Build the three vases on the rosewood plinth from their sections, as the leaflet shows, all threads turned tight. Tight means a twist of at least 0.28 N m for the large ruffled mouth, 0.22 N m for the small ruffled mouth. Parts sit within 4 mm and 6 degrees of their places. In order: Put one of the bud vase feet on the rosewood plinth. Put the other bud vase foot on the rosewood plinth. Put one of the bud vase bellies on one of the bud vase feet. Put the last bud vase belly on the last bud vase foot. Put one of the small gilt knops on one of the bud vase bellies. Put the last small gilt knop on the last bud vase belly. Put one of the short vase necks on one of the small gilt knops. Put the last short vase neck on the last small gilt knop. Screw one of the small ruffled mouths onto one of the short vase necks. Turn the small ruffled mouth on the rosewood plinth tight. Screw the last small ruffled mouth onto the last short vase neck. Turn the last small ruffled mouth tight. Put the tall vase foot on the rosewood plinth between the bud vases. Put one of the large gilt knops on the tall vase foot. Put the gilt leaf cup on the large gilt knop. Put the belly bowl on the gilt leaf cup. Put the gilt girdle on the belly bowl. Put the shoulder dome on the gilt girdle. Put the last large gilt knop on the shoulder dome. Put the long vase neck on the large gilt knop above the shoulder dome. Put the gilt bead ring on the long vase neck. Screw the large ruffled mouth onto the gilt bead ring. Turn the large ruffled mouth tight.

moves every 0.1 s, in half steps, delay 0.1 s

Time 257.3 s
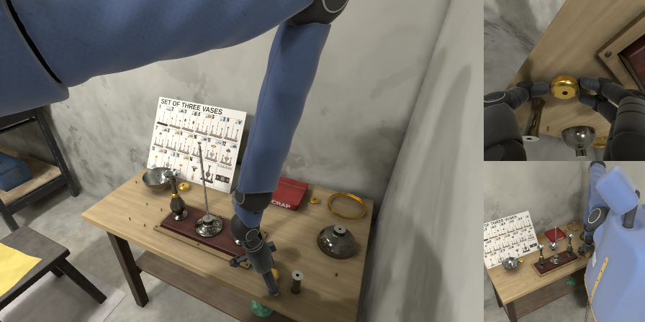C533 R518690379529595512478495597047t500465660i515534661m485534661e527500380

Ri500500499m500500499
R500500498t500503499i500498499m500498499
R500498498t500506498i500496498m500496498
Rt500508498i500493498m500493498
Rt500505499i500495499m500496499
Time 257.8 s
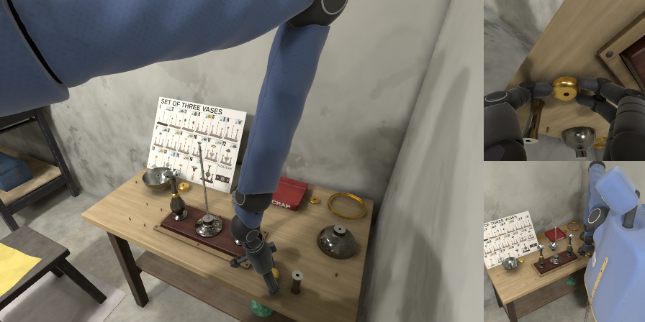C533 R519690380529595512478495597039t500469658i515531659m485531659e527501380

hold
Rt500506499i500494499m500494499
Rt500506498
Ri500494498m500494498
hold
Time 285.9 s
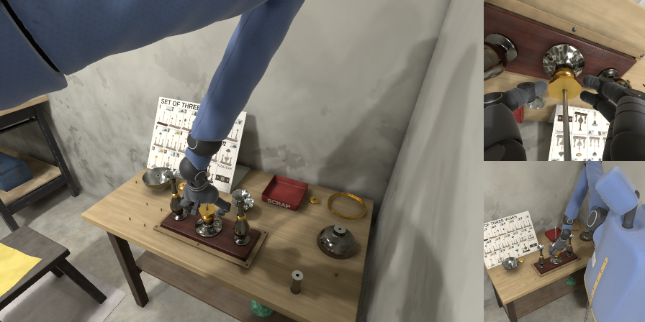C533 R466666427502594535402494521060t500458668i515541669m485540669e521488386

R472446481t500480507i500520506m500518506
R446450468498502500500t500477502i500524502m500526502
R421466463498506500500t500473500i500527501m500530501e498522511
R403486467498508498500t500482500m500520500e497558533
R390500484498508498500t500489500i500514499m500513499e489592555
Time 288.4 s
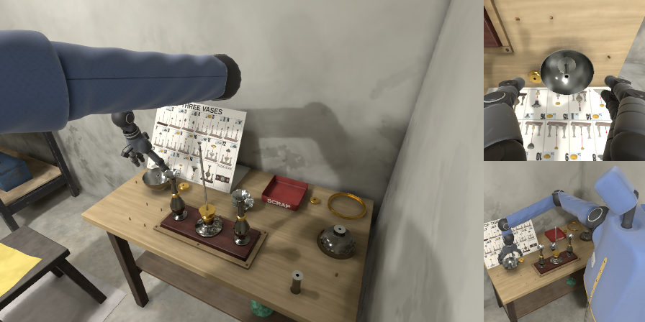C533 R402659491515596522416501554146t500415677i515584678m485584678e483549428

R503520504
R500508498
R499502496
hold
hold
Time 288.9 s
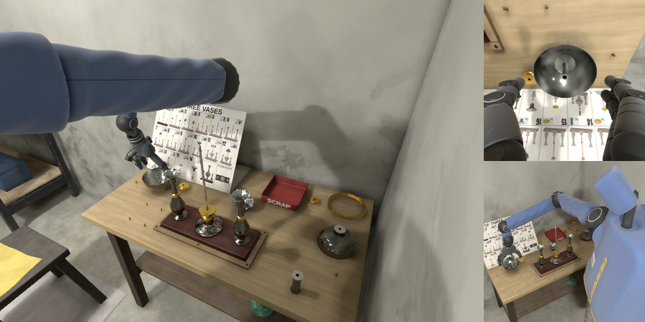C533 R403666495515596523416500554146t500415677i515584678m485584678e482552428

R500498498
hold
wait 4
R501494496
hold
hold
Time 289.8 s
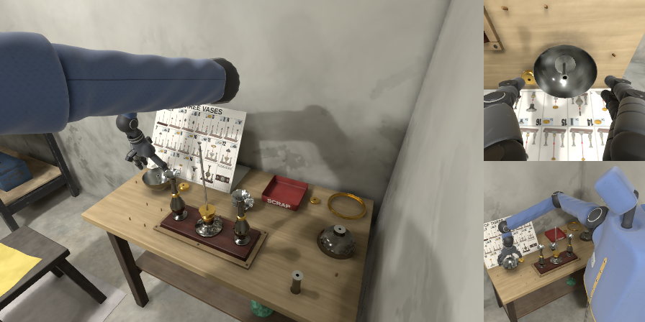C533 R403666495515596523416500554146t500415677i515584678m485584678e482551428

hold
R500510498
R500524498
R499532496
R499532496
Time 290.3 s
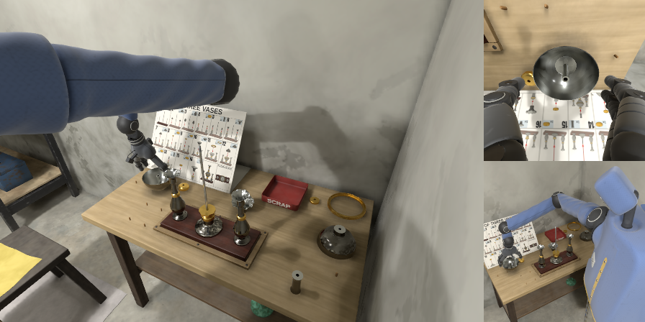C533 R403669495515596523416500554146t500415677i515584678m485584678e482553428

R499524496
R500516498
R500506498
hold
R499498496
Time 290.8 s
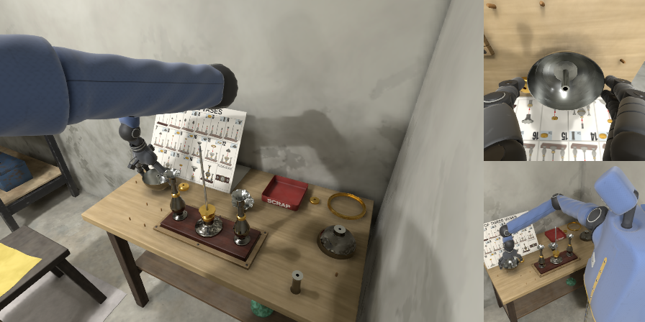C533 R403675495515596523416500554146t500415677i515584678m485584678e481555428

hold
hold
hold
Rt500505500i500494500m500496500
hold
Ri500494500m500496500
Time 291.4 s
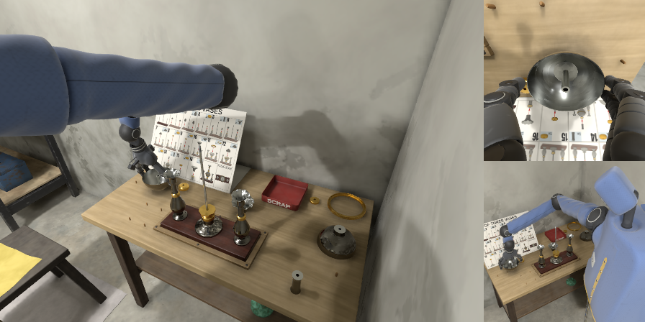C533 R403675495515596523416500554144t500416677i515582678m485583678e481555428

Rt500502500i500494500m500496500
Rt500502500i500494500m500496500
Rt500502500i500494500m500496500
Rt500503500i500499501m500501500
R500496498t500503500
Rt500504500
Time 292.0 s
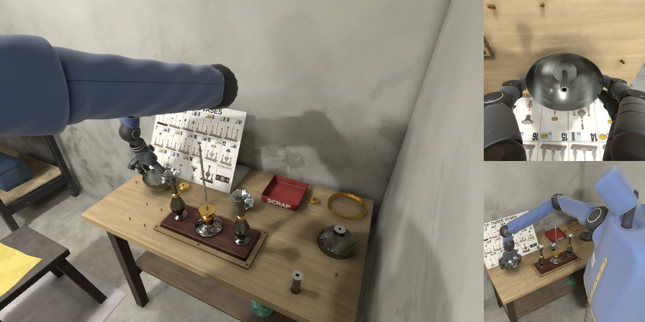C533 R403675495515596523416500554129t500422677i515572678m485576678e481555428

Rt500504500i500501500
Rt500504501i500496501m500496501
Rt500509502i500491501m500491502
Rt500514502i500487501m500487502
Rt500514502m500489502
Rt500515501i500488501m500490501
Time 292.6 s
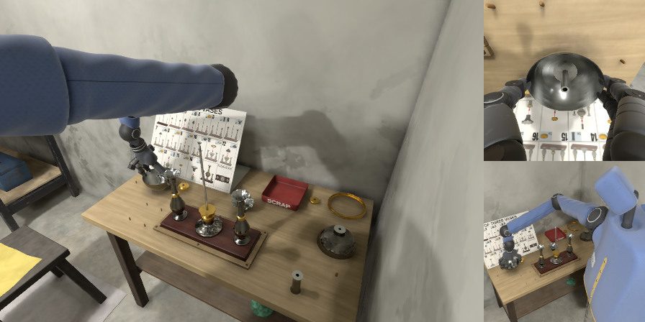C533 R403675495515596523416500554124t500426677i515572679m485575679e481555428

Rm500490501
hold
Ri500487501
hold
R500490498
R500482498
R499468496
R499456496
R511442492
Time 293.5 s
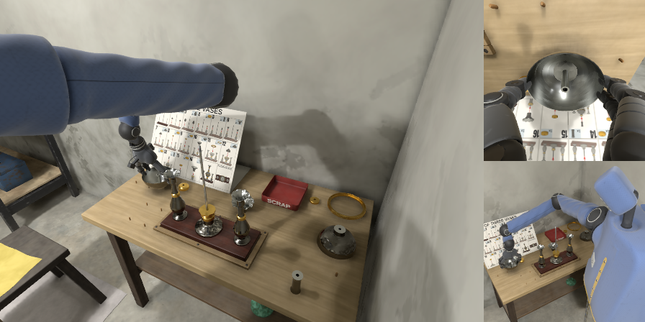C533 R403673495515596523416500554124t500427677i515572678m485575679e481554428

R530432479
R553428469
R567428460500500500500
R575428456
R576428454
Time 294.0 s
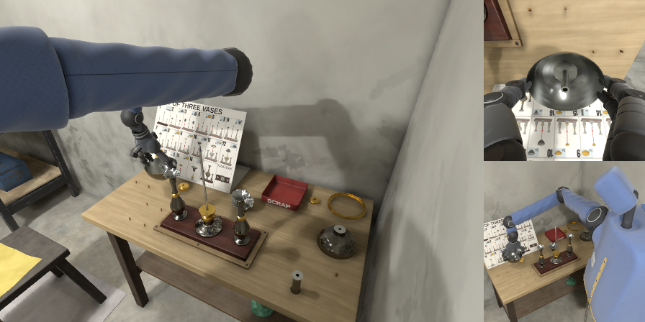C533 R413657490515596524415499553124t500427677i515572678m485575679e493543423

R575428456
R575428456498504500500
R575426456498510500500
R573426456500520498500
R573426458500528498500
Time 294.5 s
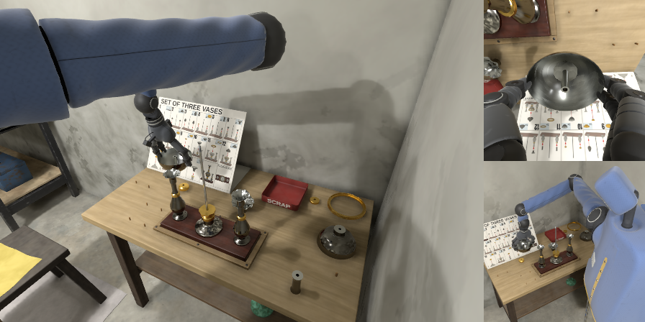C533 R432639478515596524417499556124t500427677i515572678m485575679e509523409

R571428459498534500500
R572428461498538500500e532454455
R572426461498538498500e531460453
R568430462498538498500e529454453
R566432462500536498500e520436457
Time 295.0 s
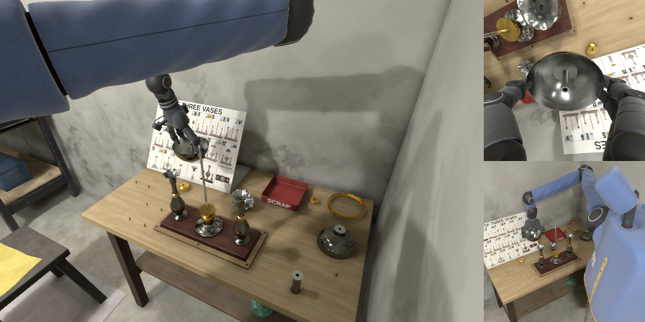C533 R452620468521596518437499578124t500427677i515572678m485575679e519508396

R562434465500534498500e516428458
R566432462498536498500e517424452
R567430460498538500500e511414447
R564428456500538500500e501392445
R558426453500536500500e485372448
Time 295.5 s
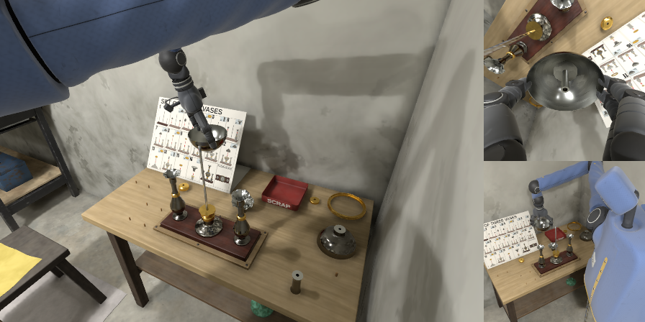C533 R468605459526596511463500593124t500427677i515572678m485575679e524489383

R546424446500536500500e473358446
R530426437500534500500e459356449
R502430428500530500500e444356456
R476438423498524500500e429358463
R456454427498516500500e436392476
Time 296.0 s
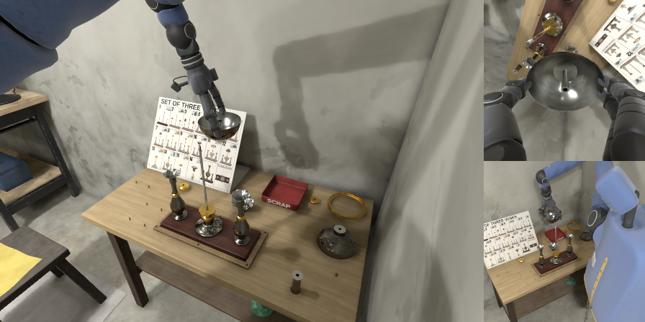C533 R479586443529596502497499600124t500427677i515572678m485575679e515452369

R446470438e464444485
R450482453e489482494
R460490463e500498500
R473492477e502502502
R483492485e502502502
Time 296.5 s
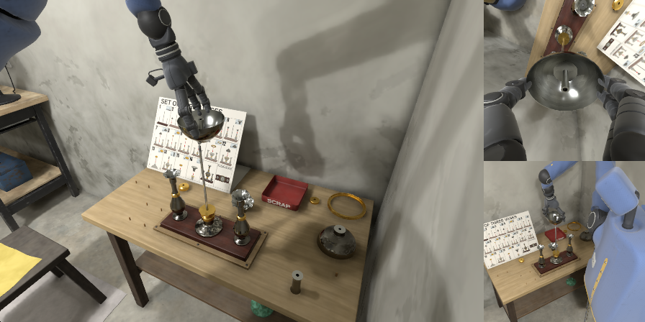C533 R467579429530596499504499600124t500427677i515572678m485575679e505435365

R490494490e502504502
R494494493e504504499
Re504504499
hold
hold
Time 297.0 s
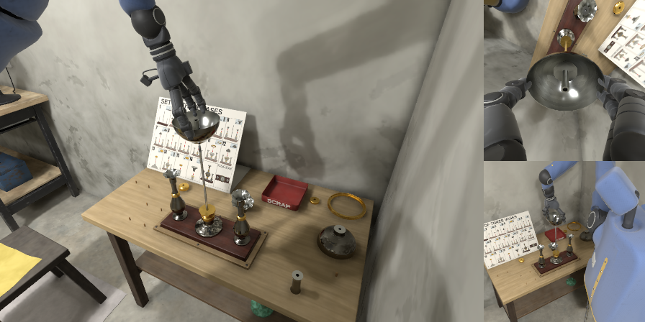C533 R465578427529596499504500600124t500427677i515572678m485575679e505435365

hold
R497506496
R497516496
R499516496
R500510498
R497506496
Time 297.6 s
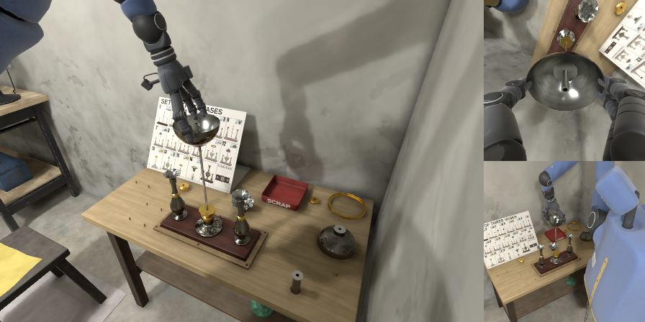C533 R465581427529596499504500600124t500427677i515572678m485575679e505437367

R497504495
R499504496
R499504496
R500502498
hold
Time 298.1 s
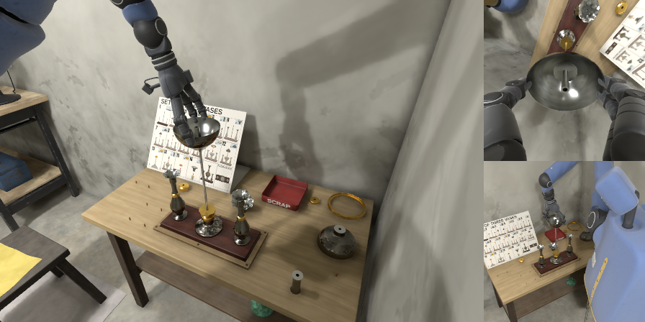C533 R465584427529596499504500600124t500427677i515572678m485575679e506439369

R499496496
hold
hold
hold
R500514498
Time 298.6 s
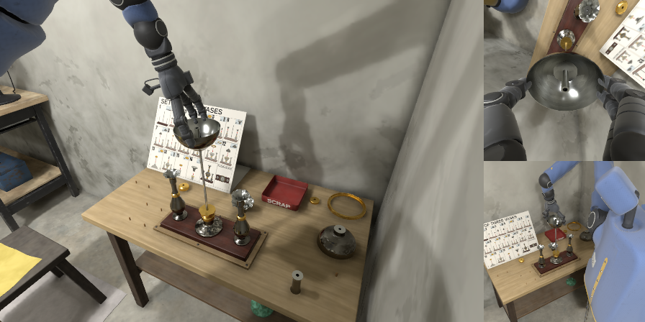C533 R465584427529596499504500600124t500427677i515572678m485575679e506439369

R500534498
R499556496
R499572496
R497588496
R497596496
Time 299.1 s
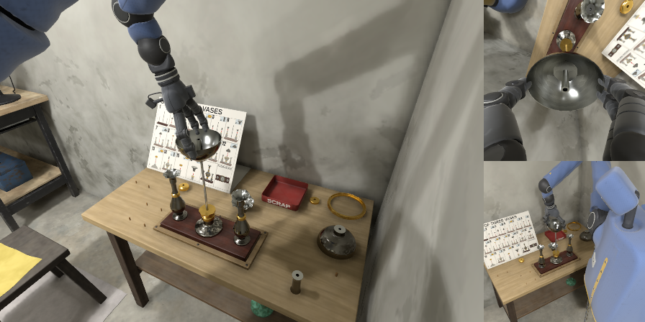C533 R465594427529596499504500600124t500427677i515572678m485575679e508447377

R497600496
R499602496
R499602496
R497600495
R497590496
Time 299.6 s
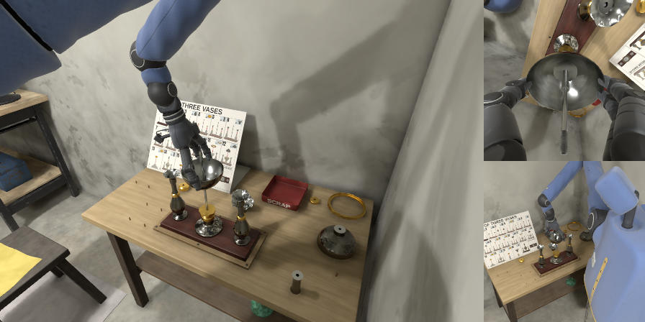C533 R465624427529596498504501600124t500427677i515572678m485575679e511468392

R499578496
R499564496
R497550495
R497532496
R497516496
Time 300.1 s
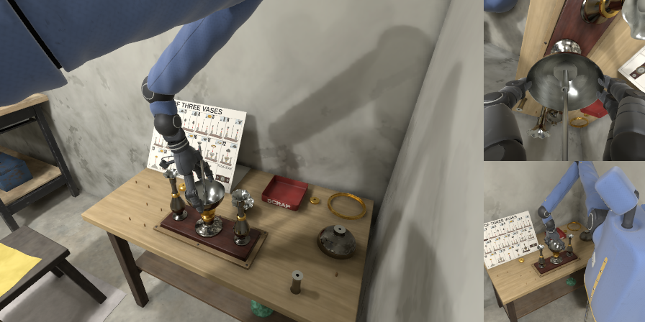C533 R465644427529596498504500600124t500427677i515572678m485575679e512487400

R500504498
R500498498
hold
hold
R500498498t500507501i500493501m500495501
Rt500501500i500500501m500500501
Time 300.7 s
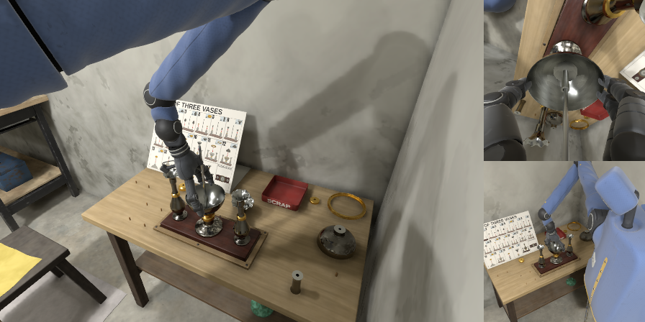C533 R465648427529596499504500600124t500427677i515572678m485575679e512490400

R499496496t500499500i500502500m500502500
Rt500497500i500503500m500502500
Rt500496500i500503500m500503500
Rt500493500i500508500m500507500
Rt500493500m500507500
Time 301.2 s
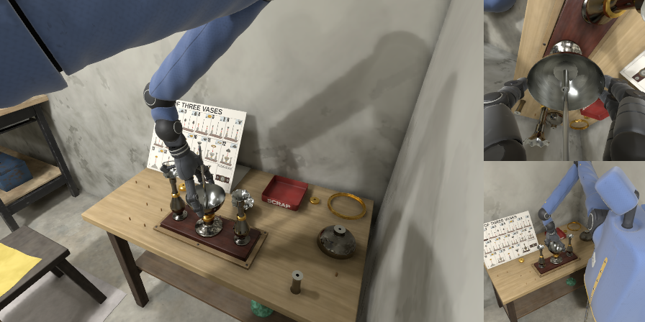C533 R465648427529596499504500600129t500424677i515575678m485578679e512489400

Rm500502500
hold
Rt500499500
hold
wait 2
R495478497t500493500i500507500m500507499
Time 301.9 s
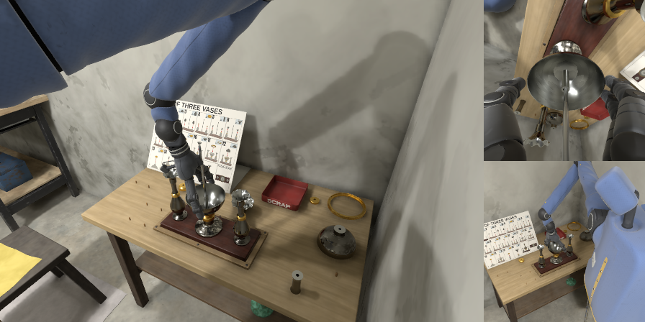C533 R465648427529596499504500600144t500416677i515583678m485583679e512490400

R489454498
R485430499
R483414497
R483400497
R486392501498502502500
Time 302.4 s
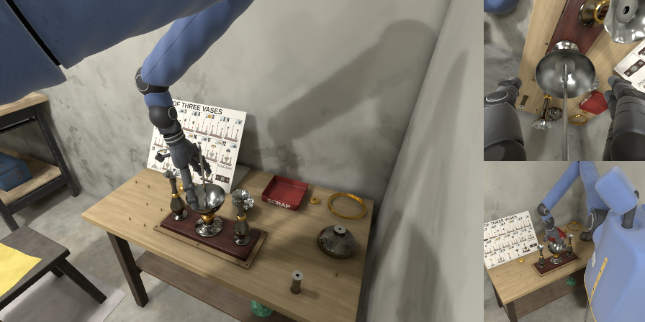C533 R462635427529596499504499600152t500409677i515590678m485590678e512480397

R501390504
R522398510498500502500
R556428515499500504500
R588466521
R602504522
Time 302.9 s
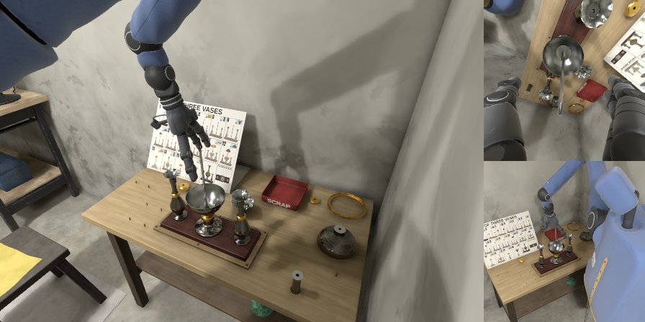C533 R464611429527596499504500600152t500409677i515590678m485590678e511457382

R602528522501500504500
R602542522501500504500
R600544518
R597544517502500502500
R595544517503500504500
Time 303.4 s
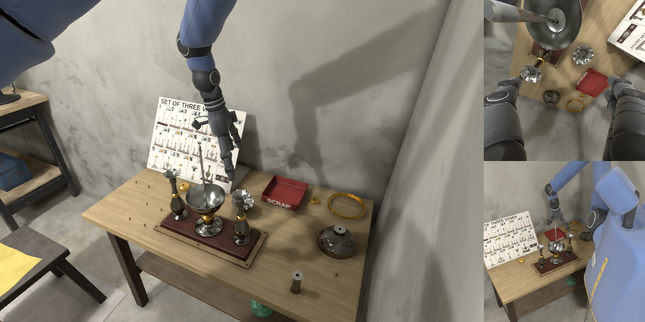C533 R493617436524597498505501600152t500409677i515590678m485590678e514454374

R597546517
R600546518500500502500
R598546519502500502500
R598546519503500504500
R596544519
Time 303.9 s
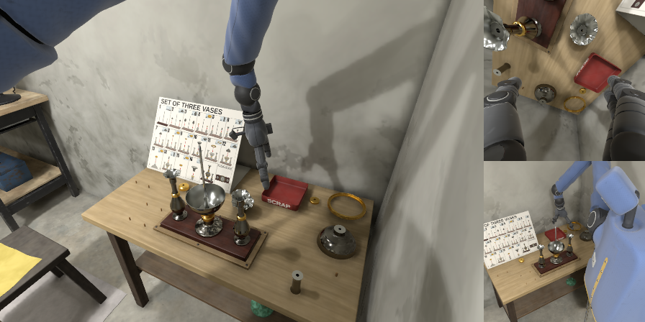C533 R520630441521598498505501600152t500409677i515590678m485590678e517460375

R600544518502500502500
R598546519502500502500
R596546519502500502500
R598546519502500502500
R598546519502500502500
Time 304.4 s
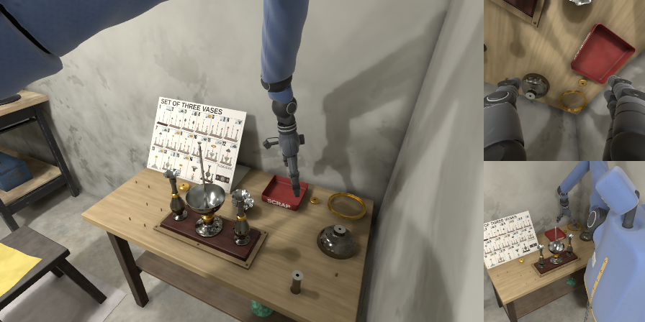C533 R543642446518598498505501600152t500409677i515590678m485590678e519471380

R596546519500500502500
R596546519500500502500
R598546519502500502500
R597544517
R595546517502500502500
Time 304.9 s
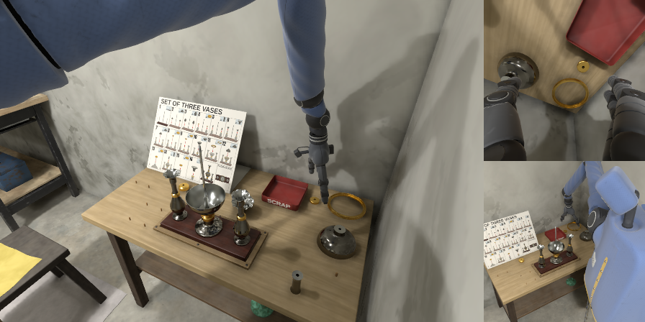C533 R572657452514599498505501600152t500409677i515590678m485590678e520487388

R591548518
R579550516
R564550513
R540548508
R519542502
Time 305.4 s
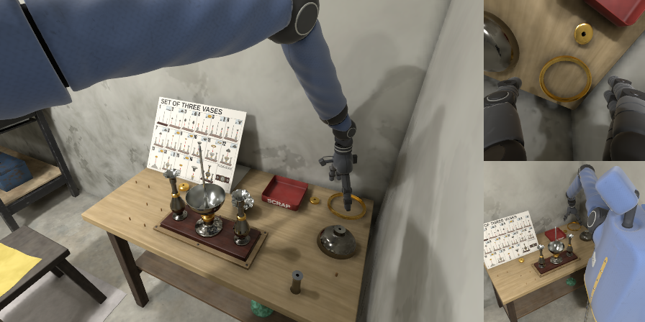C533 R595670457513599498505501600152t500409677i515590678m485590678e519510396

R504528499
R499514496
R497506496
hold
R500498498
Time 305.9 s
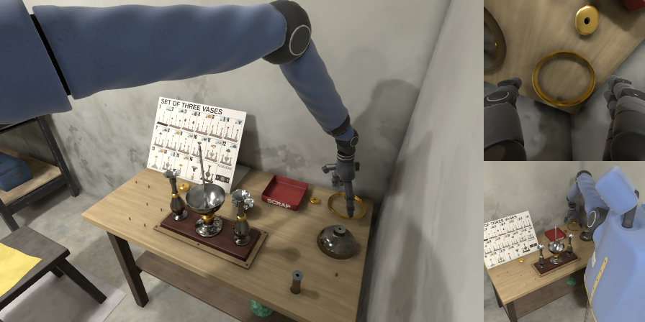C533 R598678458513599499505501600152t500409677i515590678m485590678e517519399

hold
hold
R498496498
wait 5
R498496498
hold
hold
hold
R498508498
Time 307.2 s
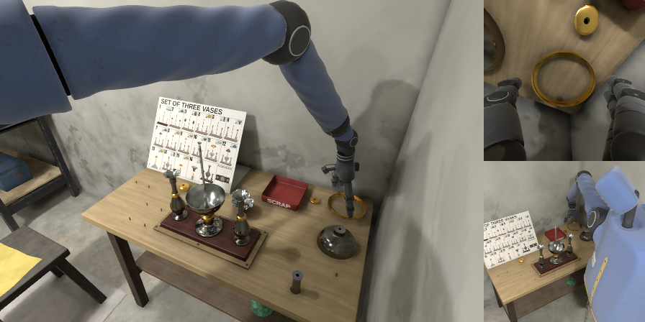C533 R598678458514599499505501600152t500409677i515590678m485590678e517519399

R498520498
R495528497500498500500
R495530497
R497522496
R498512498
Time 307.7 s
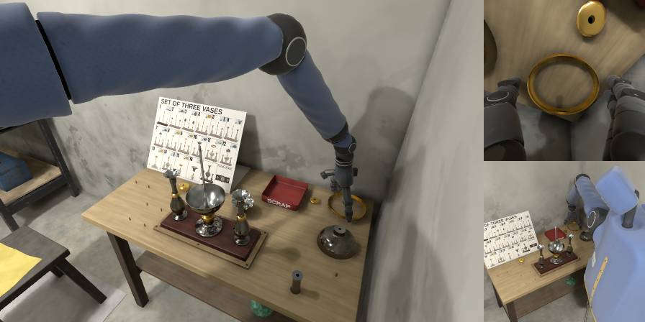C533 R598685458514599498504501600152t500409677i515590678m485590678e516525400

R498504498
hold
hold
hold
R500498498
hold
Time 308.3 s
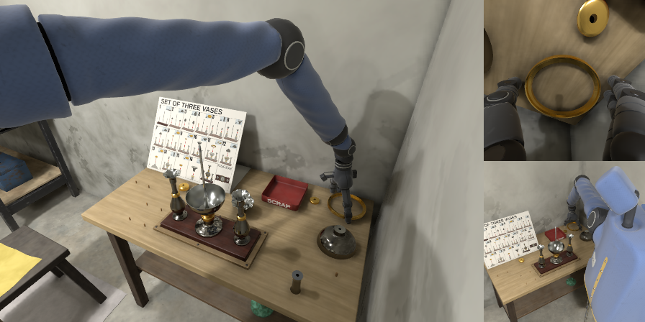C533 R597687458514599499504501600152t500409677i515590678m485590678e516527401

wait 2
Rt500505500i500495500m500494500
hold
Rt500505500i500495500m500494500
R497496496t500504500i500494500m500495500
Ri500494501m500494501
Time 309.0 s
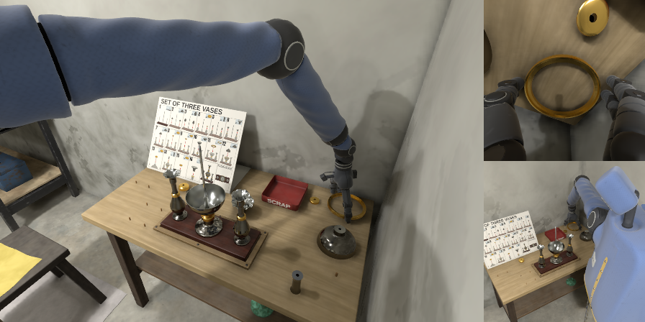C533 R598687458514599499504500600148t500414677i515587678m485583678e516527401

Rt500503500i500493501m500495500
Rt500498500i500493501m500500501
Rm500501500
Ri500494500
Ri500494500
Ri500494501
Ri500493501
Ri500493501
Ri500493501
Ri500493501
Ri500493501
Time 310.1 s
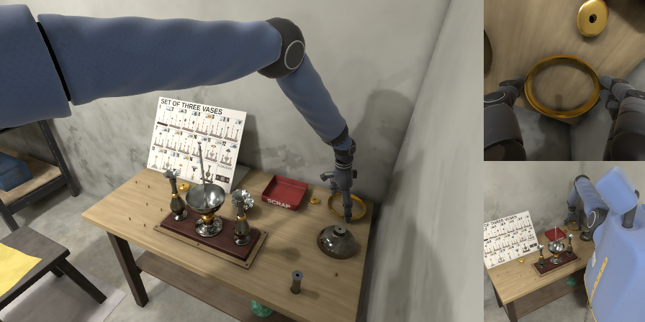C533 R597686458514599500504500600141t500414677i515574677m485581678e516527401

Ri500493501
Ri500493501
Ri500493501
Ri500493501
Ri500493501
Rt500504500i500496501m500498500
Rt500510502i500493502m500495502
Rt500514503i500489502m500491502
R500498498498500500500t500514503i500486502m500490502
Ri500485502m500489502
hold
Rt500513502
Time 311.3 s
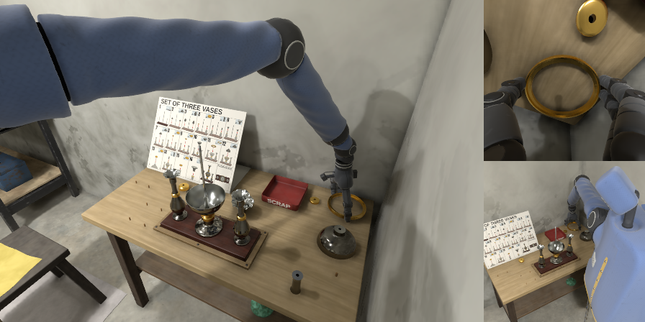C533 R597686458513599500504500600135t500418677i515572678m485579678e516527401

hold
R497494496
R495486495
R489474496
R482462500
R469448498
R456436497
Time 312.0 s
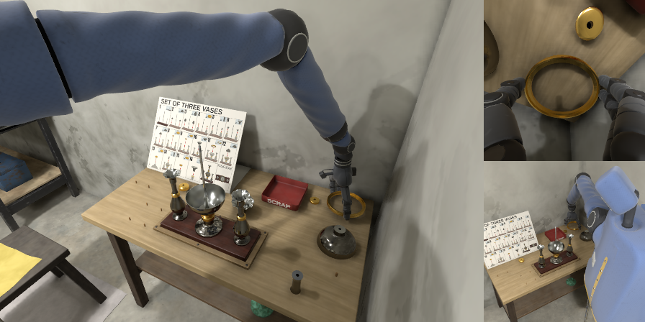C533 R595683458513599499504500600135t500417677i515571678m485579679e517521399

R442426494
R428422488
R420420486
R417424482
R414428481
